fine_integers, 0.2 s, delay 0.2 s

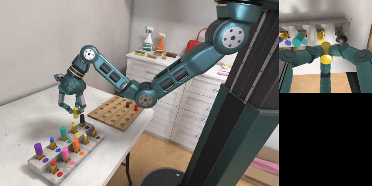R 588 -60 167, 0 0 -100, -91 -42 0, 14, tips 0 -13 151, 13 8 151, -15 8 151. Base. Camera 422 490 551, -15 -88 -46, -99 11 12
58830,-5978,16650,26413,-16945,-56,1369,0,-1333,15142,1324,764,15146,-1457,841,15128,0,0,0

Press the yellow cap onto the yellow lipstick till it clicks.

59787,-5049,15182,26701,-16531,9,1491,0,1100,13581,-1646,-940,12787,1533,-895,12843,9,1,-1
